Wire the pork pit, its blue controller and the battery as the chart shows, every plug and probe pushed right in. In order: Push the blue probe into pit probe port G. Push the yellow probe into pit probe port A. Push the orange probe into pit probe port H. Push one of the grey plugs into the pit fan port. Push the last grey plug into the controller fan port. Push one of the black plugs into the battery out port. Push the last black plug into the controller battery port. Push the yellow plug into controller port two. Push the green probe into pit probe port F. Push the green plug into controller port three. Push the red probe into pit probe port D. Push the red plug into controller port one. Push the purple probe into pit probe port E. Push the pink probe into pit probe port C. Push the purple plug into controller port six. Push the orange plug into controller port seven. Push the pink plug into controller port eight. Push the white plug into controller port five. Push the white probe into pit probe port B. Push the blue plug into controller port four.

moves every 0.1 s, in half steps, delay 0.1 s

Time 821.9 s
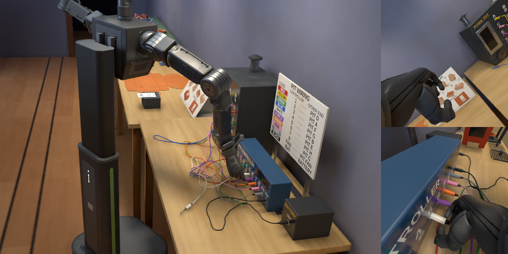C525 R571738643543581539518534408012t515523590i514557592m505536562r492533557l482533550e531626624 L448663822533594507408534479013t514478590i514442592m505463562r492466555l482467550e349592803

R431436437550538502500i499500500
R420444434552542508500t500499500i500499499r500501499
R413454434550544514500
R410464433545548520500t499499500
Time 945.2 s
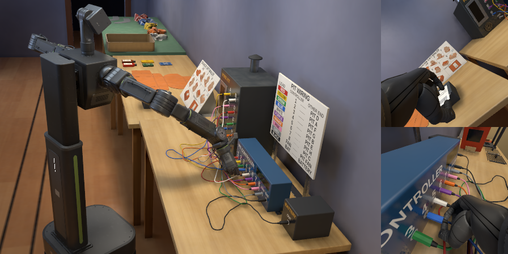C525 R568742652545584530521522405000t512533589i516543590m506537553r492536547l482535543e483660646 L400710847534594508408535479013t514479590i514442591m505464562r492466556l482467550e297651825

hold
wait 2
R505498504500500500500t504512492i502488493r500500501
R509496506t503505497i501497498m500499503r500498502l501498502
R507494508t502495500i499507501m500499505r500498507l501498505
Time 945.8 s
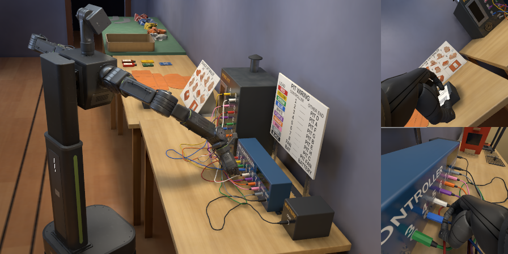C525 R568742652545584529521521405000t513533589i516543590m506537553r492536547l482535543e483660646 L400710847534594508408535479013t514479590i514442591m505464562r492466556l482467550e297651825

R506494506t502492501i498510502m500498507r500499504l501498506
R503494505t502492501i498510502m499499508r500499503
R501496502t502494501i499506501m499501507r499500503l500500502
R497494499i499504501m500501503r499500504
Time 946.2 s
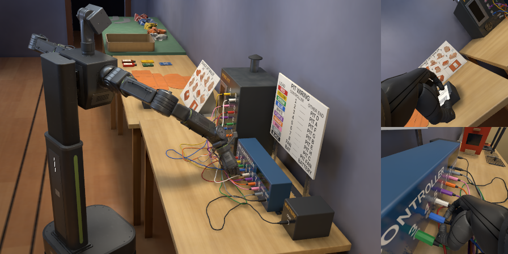C525 R569742654545584529522521405006t515526590i515553591m505535561r492534552l483533549e483660646 L400711848533594508408534479013t514479590i514442591m505464562r492466556l482467550e296651825

R496490498t500499500m500501500r500500504l500500501
Rt500501500
Rr500499500
Rt499501500i500498499r500500499
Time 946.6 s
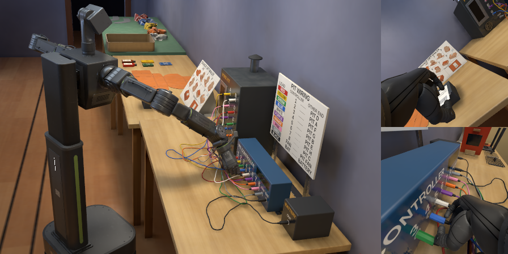C525 R568741653545584529521521405009t515524590i514556592m505536563r492534557l482533550e482659645 L400711848533594508408534479013t514479590i514442591m505464562r492466556l482467550e297651825

Rt499502500i500496499
Rt500504500i501494500
Rt500503500
Rt500502500i501495500
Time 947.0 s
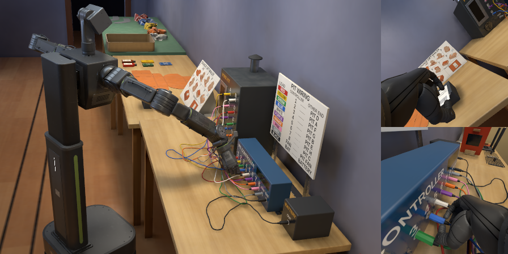C525 R568741653545584529521521405003t515528591i515551592m505536562r492534556l482533550e482659645 L400711848533594508408534479013t514479590i514442591m505464562r492466556l482467550e297651825

Rt500501500i500500499
Rt500501500
Rt500499499i500496498
Rt500502497i501492497m500500498r500500498l500500498
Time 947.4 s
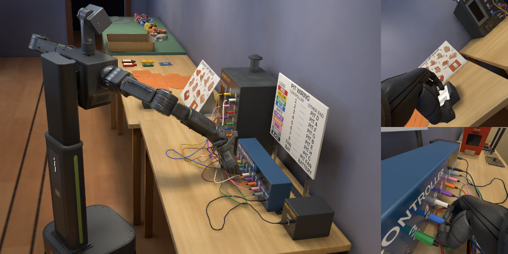C525 R568741653545584529521521405003t515528590i515551591m505536562r492534556l482533550e482659645 L400711848533594508408534479013t514479590i514442591m505464562r492466556l482467550e297651825

Rt501506496i502490496m500500497
Rr500500497l501500498
Rt501507497i502491496m500500497l501500498
Rr500500498
Rm500500497r500500498l500500498
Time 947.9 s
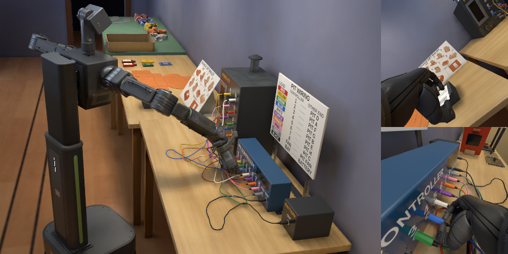C525 R568741653545584529521521405002t515528590i516549592m505536558r492534553l483533547e482659645 L400711848533594508408534479013t514479590i514442591m505464562r492466556l482467550e297651825

Rr500500498l500500498
Rm500500497r500500498
Rr500500498l500501498
hold
Rm500501498r500501498
hold
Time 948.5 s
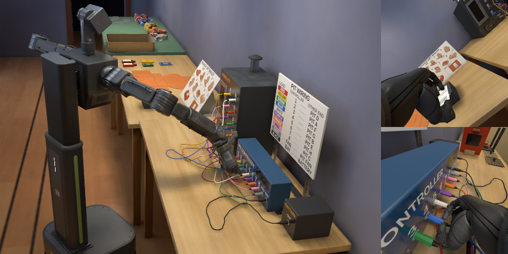C525 R568741653545585529521521405003t515528590i517548592m505537553r492534548l482534544e482659645 L400711847533594508408534479013t514479590i514442591m505464562r492466556l482467550e297651825

hold
Rt500504499i500495498
Rt501500500i500499500m500499501r500499501
Rt500499500i500501500
Rt500498500i500502500
Rt500497500i500503500
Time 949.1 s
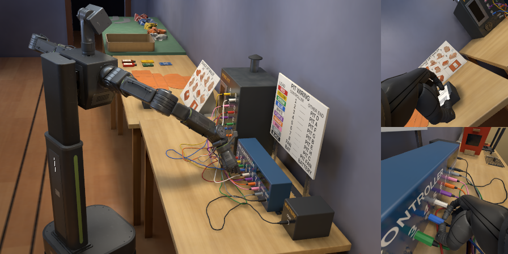C525 R568740653545584529521521405003t515527590i517550592m505537554r492533549l482534544e482659645 L400711848533594508408534479013t514479590i514442591m505464562r492466556l482467550e297651825

Rt500496500i500503500
Rt500499500
hold
hold
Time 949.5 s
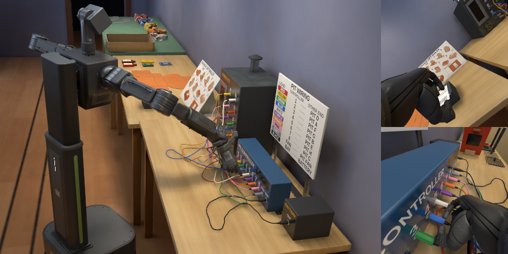C525 R568741653545584529522521405008t515524590i517553592m505536554r492533549l482534544e482659645 L400711848533594508408534479013t514479590i514442591m505464562r492466556l482467550e297651825

R496498498i499501499m500500504r500500503l500499502
R495498499m500500505l500499504
R492500498i499501500m500500505
R490502499i499501500m500500505r500500502
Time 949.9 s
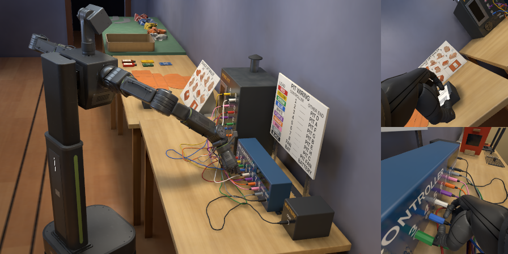C525 R568741653545584529521521405007t515525590i516554591m505536559r492533552l482533547e482658645 L400711848533594508408534479013t514479590i514442591m505464562r492466556l482467550e297651825

Rl500500501
R495502499r500500502l500500501
Rl500500501
Rr500500502l500500501
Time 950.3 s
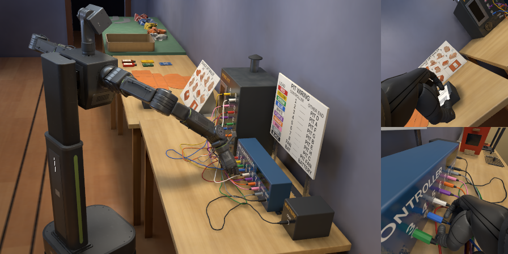C525 R567741653545584529522521405008t515525590i515554591m505536562r492533554l482533549e482658645 L400711848533594508408534479013t514479590i514442591m505464562r492466556l482467550e297651825

Rt500502500i500497500l500500502
Rt499504500i500495500
hold
Ri501495500
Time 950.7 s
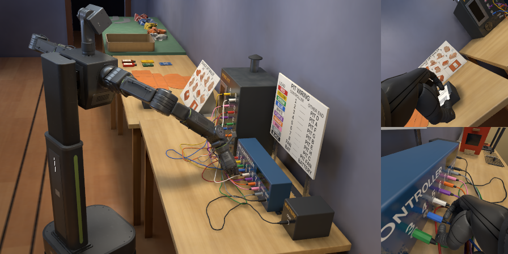C525 R567741653545585529521521405003t514528590i515551592m505536562r492533555l482533550e482658645 L400711848533594508408534479013t514479590i514442591m505464562r492466556l482467550e297651825

Ri500495500
Rt500502500i500499500
Rt501503501i500501500
Rt500499500i500498499
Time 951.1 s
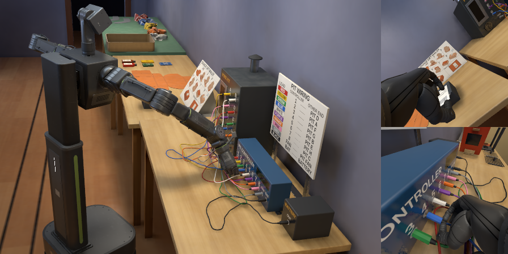C525 R567741653545585529521521405000t514530590i515549592m505536562r492533555l482533550e482658645 L400711848533594508408534479013t514479590i514442591m505464562r492466556l482467550e297651825

Rt501501499i501495498m500500499r500501499l501500499
Rt501502498i501494498m500500497r500500498l501500498
Rr500500497
Rm500500497l500500498
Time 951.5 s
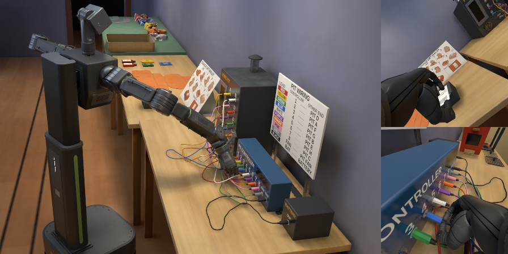C525 R567741653545585529521521405000t515529590i515547592m505536560r492533553l483533549e482658645 L400711848533594508408534479013t514479590i514442591m505464562r492466556l482467550e297651825

Rt500504498i501495497m500500497r500500498l500500498
Rr500500498l500500498
Rm500500498r500500498l500500498
Ri501494497m500500498r499500498
Rt500505498l500501498
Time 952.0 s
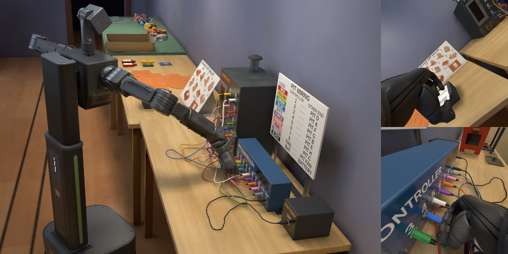C525 R567741653545584529521521405000t514529590i515547592m505536555r492533550l482533545e482658645 L400711848533594508408534479013t514479590i514442591m505464562r492466556l482467550e297651825

Rm500501498r500501498
hold
Rr500501499l500501499
Rm500501499r500501499l500501499
R503498501495500499500t501508496i502491495l500501499
R505496501484500496500
R508496502473500493500t502509495i502490494r499501499
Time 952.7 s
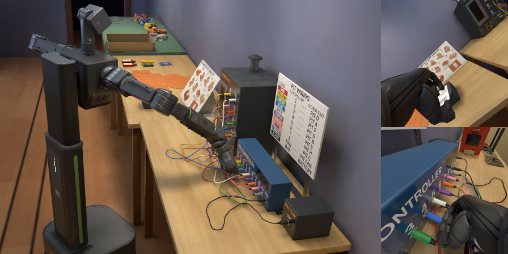C525 R567741653545585527521519404000t514530590i516547592m505538553r492535548l482535543e482659645 L400711848534594508408534479013t514479590i514442591m505464562r492466556l482467550e297651825

R509496504467500492500t502511494i502489493
R509496504t502512494i502488493
R509496504497500499500i503488493
R509496504516500504500
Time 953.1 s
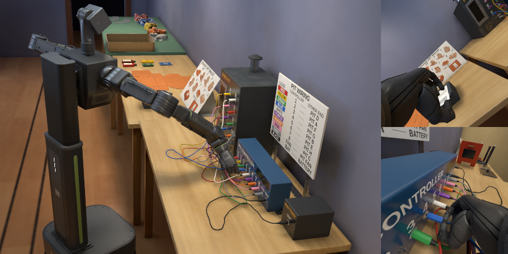C525 R568741652548587515522505403000t513531590i516546591m505538553r491536547l482535543e483661646 L400710847534594508408534479013t514479590i514442591m505464562r492466556l482467550e297651825

R511498503529498506500t503512494
hold
R512498504502498499500
R510496505484500496500
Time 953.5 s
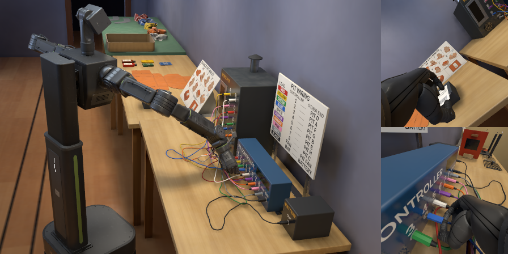C525 R568741652546585525522517404000t513531590i516546591m505538553r491536547l482535543e483660646 L400710847534594508409535479013t514479590i514442591m505464562r492466556l482467550e297651825

R511496507471500494500
hold
R513498506497498499500
R513498506518498503500
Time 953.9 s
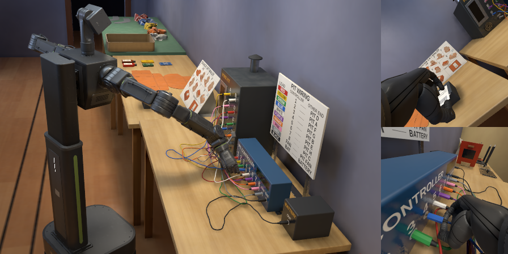C525 R568741652548587515522505402000t513532590i516546591m505538553r491536547l482535543e484662647 L400710847534594508408535479013t514479590i514442591m505464562r492466556l482467550e297651825

R512498504529498506500
R512498504529500506500
hold
hold
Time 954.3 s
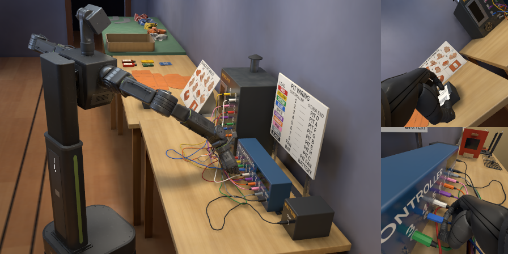C525 R568741652545585528521520404000t513532590i516546591m505538553r491536547l482535543e483660646 L400710847534594508409535479013t514479590i514442591m505464562r492466556l482467550e297651825

hold
hold
hold
R512498509495498499500
R511498510484498496500
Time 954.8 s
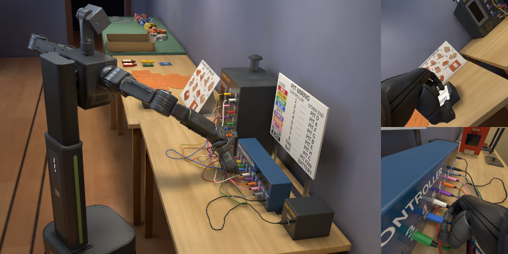C525 R568741652545585528521520404000t513532590i516546591m505538553r491536547l482535543e483660646 L400710847534594508409535479013t514479590i514442591m505464562r492466556l482467550e297651825

R512498512474498495500
R512498512468498494500
R512496512
R511498510497498499500
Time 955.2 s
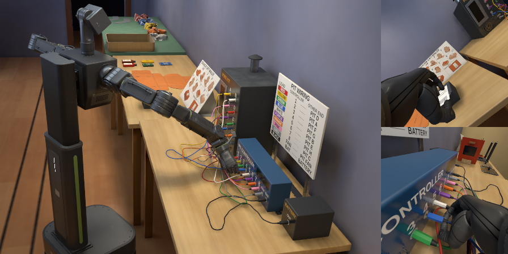C525 R568741652547587515522505403000t513532590i516546591m505538553r491536547l482535543e484662647 L400710847534594508408535479013t514479590i514442591m505464562r492466556l482467550e297651825

R511498510518498503500
R511500510529498506500
hold
R511500507503500501500
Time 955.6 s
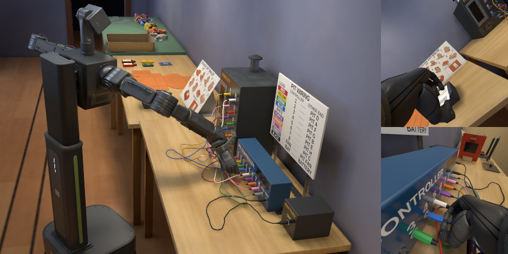C525 R568741653546585525522516404000t513532590i516546591m505538553r491536547l482535543e483660646 L400710847534594508409535479013t514479590i514442591m505464562r492466556l482467550e297651825

R511500507484500496500
R513498506471498494500
hold
R513496506497498499500
